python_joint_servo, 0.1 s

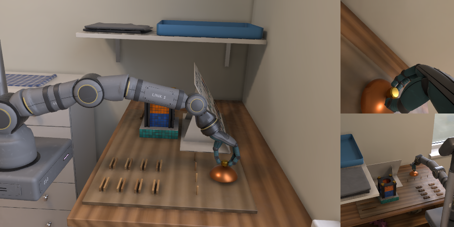R joints -6 66 -1 37 -10 42 17, 725 58 870, 0 -1 -100, 99 -10 0, 24, tips 13 20 104, 20 57 105, 6 57 105. Torso joints 495. Base. Camera 600 -832 1344, -6 94 -34, 100 7 3
arm.servo_j([-0.106, 1.147, -0.015, 0.644, -0.171, 0.727, 0.294])
arm.gripper.move(0.024)
arm.move_thumb(0.013, 0.020, 0.104)
arm.move_index(0.020, 0.057, 0.105)
arm.move_middle(0.006, 0.057, 0.105)
torso.move(0.495)
base.move(0.000, 0.000, 0.000)

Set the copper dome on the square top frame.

arm.servo_j([-0.107, 1.147, -0.016, 0.650, -0.171, 0.721, 0.296])
arm.gripper.move(0.017)
arm.move_thumb(0.013, 0.023, 0.104)
arm.move_index(0.020, 0.052, 0.105)
arm.move_middle(0.006, 0.052, 0.105)
